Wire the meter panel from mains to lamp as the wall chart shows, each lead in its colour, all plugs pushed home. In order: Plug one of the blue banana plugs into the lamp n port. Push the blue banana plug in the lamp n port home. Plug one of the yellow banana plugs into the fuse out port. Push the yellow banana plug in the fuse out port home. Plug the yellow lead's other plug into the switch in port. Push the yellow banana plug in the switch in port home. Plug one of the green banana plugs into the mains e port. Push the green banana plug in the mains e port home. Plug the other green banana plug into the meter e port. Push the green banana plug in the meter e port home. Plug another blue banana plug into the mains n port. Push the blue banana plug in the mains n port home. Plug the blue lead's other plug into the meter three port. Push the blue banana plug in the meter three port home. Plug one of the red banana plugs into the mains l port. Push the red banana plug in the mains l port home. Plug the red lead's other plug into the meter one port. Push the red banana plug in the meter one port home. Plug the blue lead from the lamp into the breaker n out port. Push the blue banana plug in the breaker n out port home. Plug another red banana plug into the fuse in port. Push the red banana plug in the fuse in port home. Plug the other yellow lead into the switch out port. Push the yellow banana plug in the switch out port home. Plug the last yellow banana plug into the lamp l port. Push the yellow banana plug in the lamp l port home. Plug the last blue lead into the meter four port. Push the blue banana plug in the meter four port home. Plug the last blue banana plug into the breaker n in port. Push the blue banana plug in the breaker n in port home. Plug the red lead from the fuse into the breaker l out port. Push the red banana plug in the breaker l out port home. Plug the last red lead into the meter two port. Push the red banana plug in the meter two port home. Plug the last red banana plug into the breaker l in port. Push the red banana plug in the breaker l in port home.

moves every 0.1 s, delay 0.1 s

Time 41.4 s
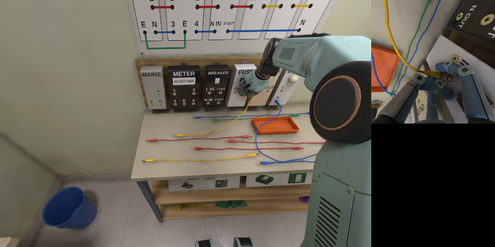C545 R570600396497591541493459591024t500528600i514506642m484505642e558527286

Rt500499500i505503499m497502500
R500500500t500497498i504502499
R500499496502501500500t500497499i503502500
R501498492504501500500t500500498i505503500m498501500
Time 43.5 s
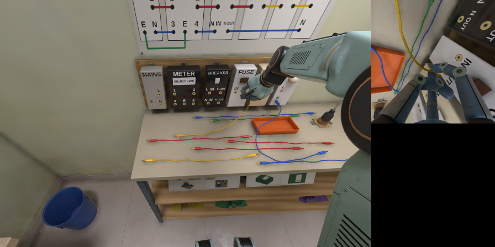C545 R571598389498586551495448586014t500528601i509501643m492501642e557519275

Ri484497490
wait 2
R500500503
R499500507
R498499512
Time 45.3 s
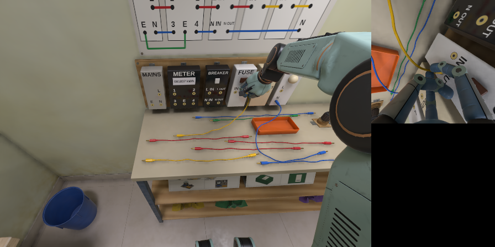C545 R571597393498586551495449586015t500528603i509497640m492496640e557522279

Rt500500497i509505500m490506502
Rt500500498i508504499m491505501
Ri508504499m491505500
Ri511507503m489507503
Rt500500501i505507506m495507505
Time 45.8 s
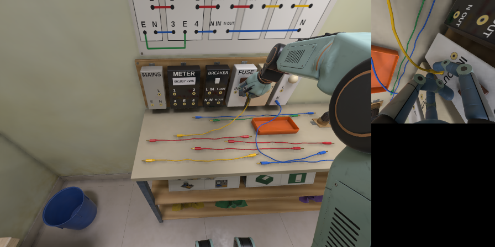C545 R571598394498586551495449586023t500528601i515500639m485501641e557522279

Ri498506504m500506504
Rt500500502i496504503m503504503
Rt500500501i497502502m504502501
Rm502501501
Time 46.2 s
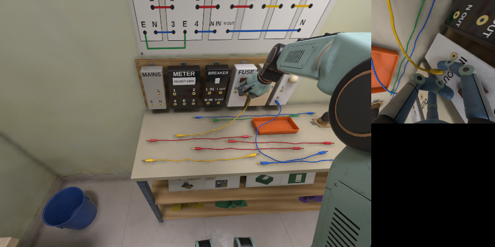C545 R571598394498586551495449586030t500528602i518508645m481509646e557522279

Ri499501501
hold
hold
R500494492t500479520i512507499m488507499
R501487483500499500500t500452531i517510495m483510495
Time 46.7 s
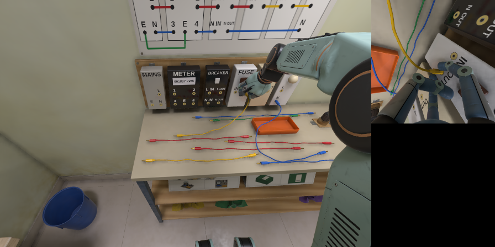C545 R570597393498586551495449586029t500528603i517510646m482510646e557521277

R502484472499496500500t500457525i509505487m492505487
R502487465499491500500i502501488m498501488
R500493464498486500500i495497492m505498492
R496499466497483500500i492496497m508496497
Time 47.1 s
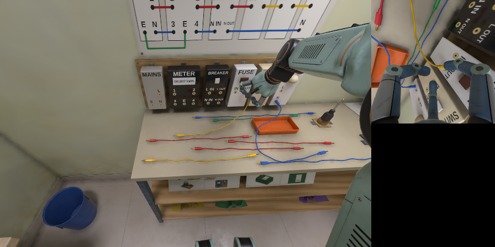C545 R571592382494586551489449585037t500483632i527516635m473515635e556516268

R488504474497482500500t500498500i492495499m508495499
R480508482498481499500t500506496i490494494m510494494
R472510489498481499500t500514491i484491488m516490488
R468511494497482499500t500518488i481489484m519489484
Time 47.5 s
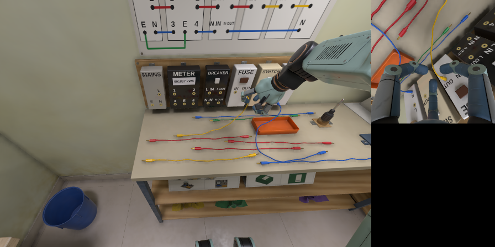C545 R565593370482588545466452581024t500482632i518510631m482510631e555513262

R464513496497482499500t500494504i503502505m497502505
R464513497498482499500t500488507
R463513497498481499500t500489507
R462513498498481499500m496502503
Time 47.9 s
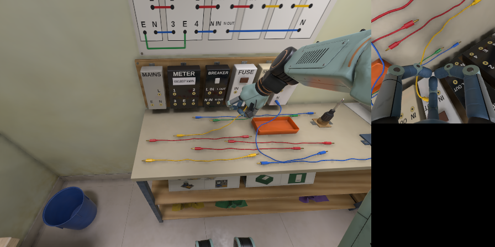C545 R550599368473590535444455570013t500485630i512507629m488507629e554514264

R463513499498481499500
R463512498499481499500i501500501
R462513498499482499500
R462513498499482499500
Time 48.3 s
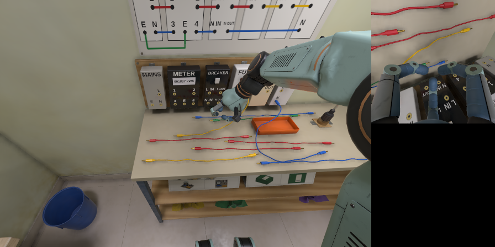C545 R531605366466591523423459549022t500481633i516509632m484509632e551517272

R463513497499482498500
R463513496499482498500
R463512495499482499500
R464512494499482499500
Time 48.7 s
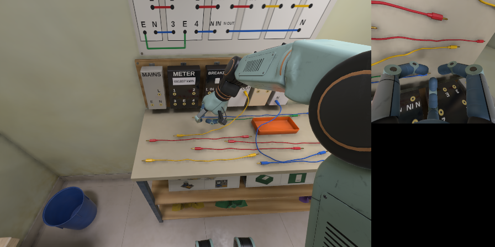C545 R514611365464593511411463526022t500481633i517509633m484509632e546522278

R464513492500481498500
R465512492500482498500
R472509493500486499500
R482506495500491499500
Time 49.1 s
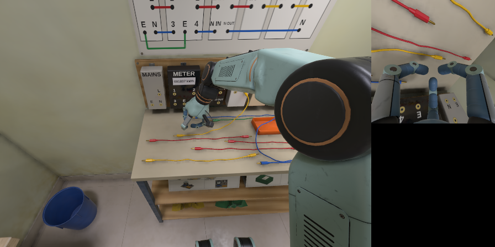C545 R500616361465594502406465504022t500481633i517509633m484509632e542525282

R491503497500495500500
hold
R500500500
hold
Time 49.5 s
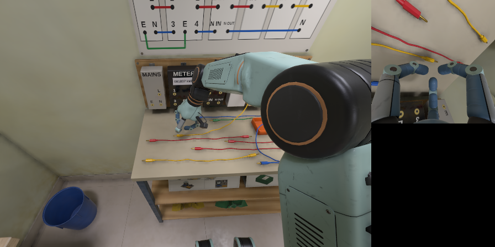C545 R495618360466594499406466495022t500481633i517509633m484509632e539526284

Rt500505504
Rt500510505
Rt500517497
Rt500521487
Rt500521486
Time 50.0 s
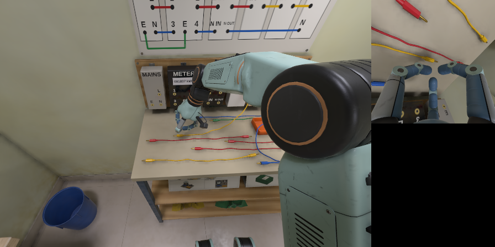C545 R495617360466594499406466495015t500491636i517509633m484509632e540526283

Rt500519484
Rt500517482
Rt500515481
Rt500511486
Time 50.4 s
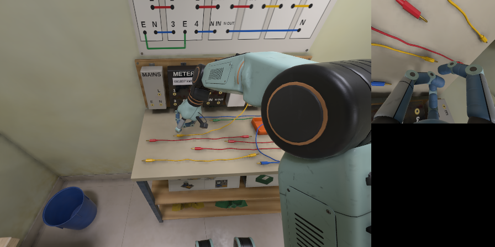C545 R495617360466594499406466495023t500520612i517509633m484509632e540526283

hold
hold
R501510500
R502520500t500500501
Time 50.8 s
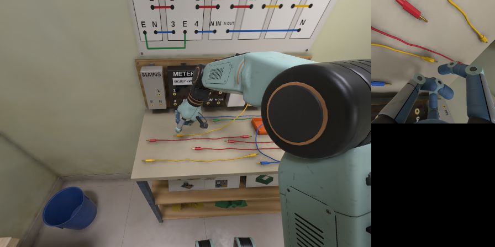C545 R495617360466594499406466495028t500528601i517509633m484509632e540526283

R502527501
R502527501
R501519500
R500510500
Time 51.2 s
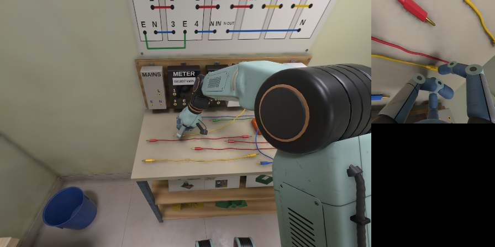C545 R496629360466594498406466495028t500528602i517509633m484509632e539530288

R500504501t500500498
R500502503
R500502503
R500503501
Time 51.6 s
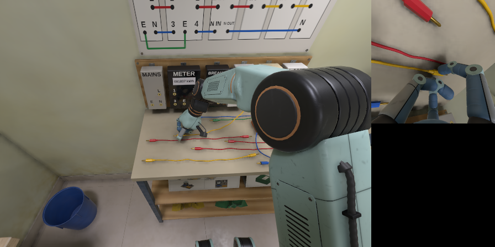C545 R496631361466594499406466495028t500528601i517509633m484509632e539531288

R500502500
R500501500t500500501
hold
Rt500500502
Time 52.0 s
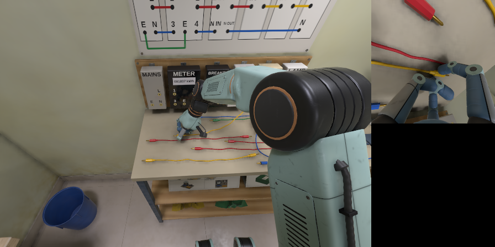C545 R496632361466594499406466495028t500528601i517509633m484509632e538531289

Ri492496502m508496502
Ri492496501m508496501
Rt500500498i487493490m513493490
Ri487492489m513492489
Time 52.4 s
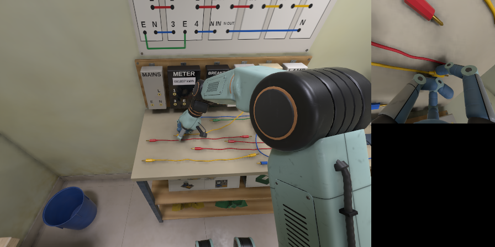C545 R496632361466594499406466495021t500528603i512507635m488506634e538531289

Ri487494491m513494491
Ri488498494m512498494
Ri488500494m512500494
Rt500500501
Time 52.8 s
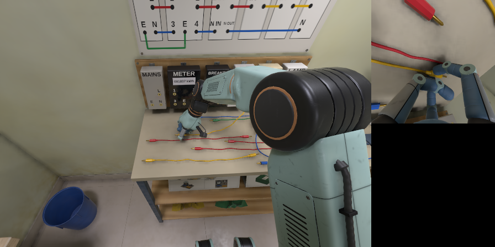C545 R496632361466594499406466495018t500528600i512502632m489501632e538531289

hold
Rt500500502
hold
hold
R500489500
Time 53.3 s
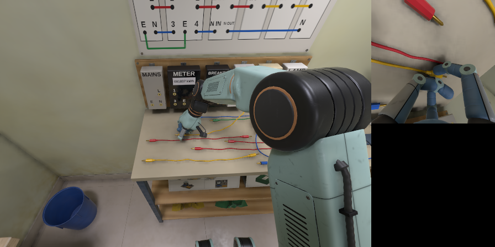C545 R496632361466594499406466495018t500528603i512502632m489501632e538531289

R502478499500501500500
R512471496500506500500
R523470494500511500500
R533477491499515499500
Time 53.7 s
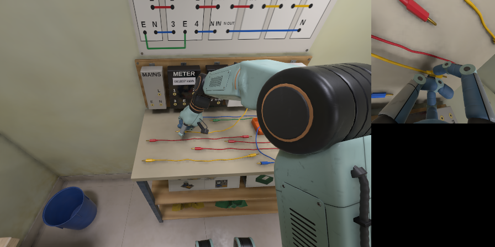C545 R498624360466594500406466499018t500528603i511502632m489501632e540527285

R537487490499517499500
R540491492500518499500
R541492495499518498500
R541492498499518498500
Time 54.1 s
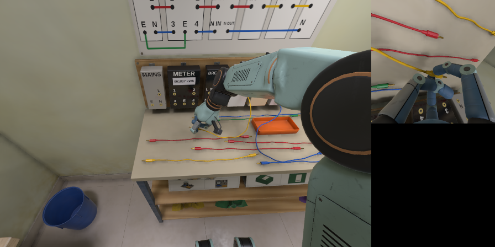C545 R516616357468594510409466526018t500528603i511502632m489501632e548518273

R540491500499518499500
R541491501499518499500
R541491501499518498500
R540491502500518498500
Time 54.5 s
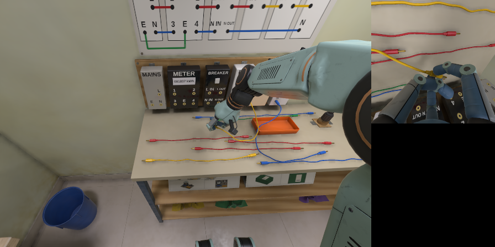C545 R532612357472595516418468547018t500528603i511502632m489501632e551516268

R540492502500518499500
R540491502499519499500
R539491503499519498500
R539492505499518498500
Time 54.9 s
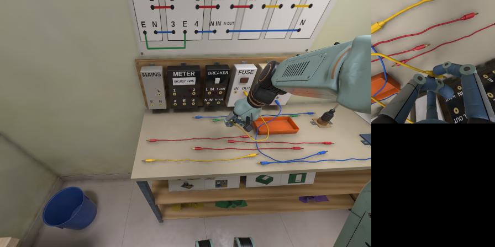C545 R553608358479595523437469571018t500528603i511502632m489501632e554514264

R538492507499518499500
R535492512499518499500
R533493516499518499500
R530494521499518499500
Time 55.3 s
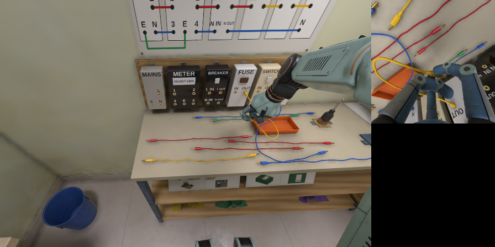C545 R567605361486596526456471585018t500528603i511502632m489501632e556515266

R528494526499518499500
R527494531499518499500
R524494534500518499500
R517496536500513499500
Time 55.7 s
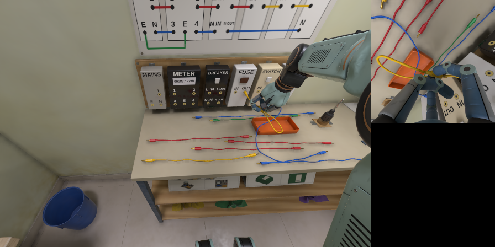C545 R581602372494596526481473594018t500528603i511502632m489501632e560520275

R510498535500508500500
R505499527500504500500
R501500517
R499500508
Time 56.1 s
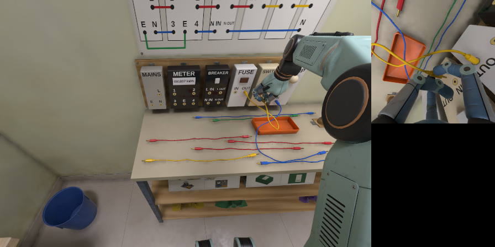C545 R586600387498597526495474596018t500528603i511502632m489501632e564530288

R499500503
hold
hold
hold
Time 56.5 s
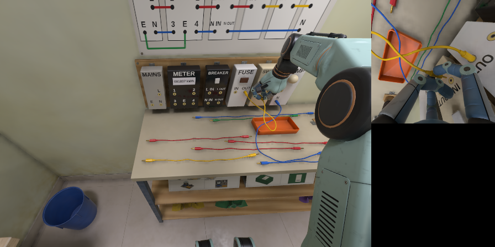C545 R586600389498596526495474596018t500528603i511502632m489501632e564531289

hold
hold
R502498503
R503497507499498500500
R502498507
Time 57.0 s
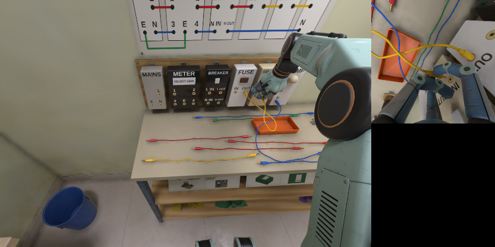C545 R587600390498596526494474596018t500528603i511502632m489501632e564531290

R500500505
R499500503
R500500503
R500500504
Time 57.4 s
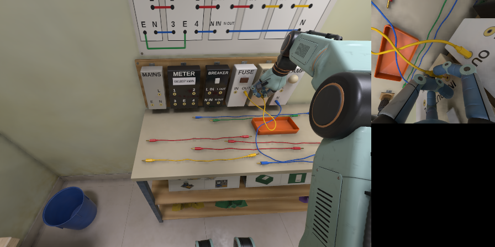C545 R587599392498597525493474596018t500528603i511502632m489501632e565534292

R500500504501500500500
R499500505506501500500
R499499506510501500500
R500499507511500501500
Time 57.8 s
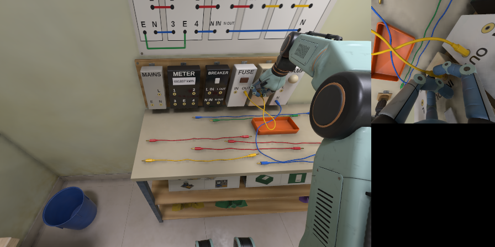C545 R586599394498594533494467594018t500528603i512501632m489500632e564532291

R500500508509500501500
R500500504505501500500
R500499499
hold
